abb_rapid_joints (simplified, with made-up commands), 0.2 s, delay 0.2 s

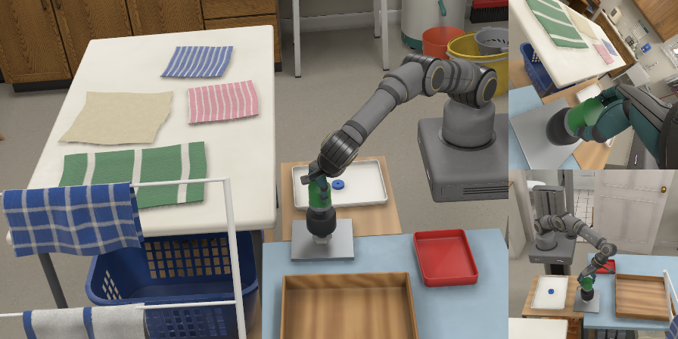R joints -46 53 6 49 -36 100 123, 460 308 155, 0 0 -100, 31 -95 0, 42, tips 15 11 105, 17 67 105, 2 64 105. Torso joints 576. Base. Camera 467 1647 1221, 8 -80 -59, -99 -3 -10
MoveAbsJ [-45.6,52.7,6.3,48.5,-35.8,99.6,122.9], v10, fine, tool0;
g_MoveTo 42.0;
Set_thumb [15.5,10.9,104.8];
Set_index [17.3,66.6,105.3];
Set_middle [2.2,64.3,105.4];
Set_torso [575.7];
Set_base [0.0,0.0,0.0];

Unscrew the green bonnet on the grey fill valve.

MoveAbsJ [-39.6,28.3,11.1,88.5,-48.1,58.4,92.9], v800, fine, tool0;
g_MoveTo 28.4;
Set_thumb [10.7,29.3,101.8];
Set_index [17.1,50.5,103.3];
Set_middle [3.5,54.8,103.6];
Set_base [0.1,0.0,0.0];
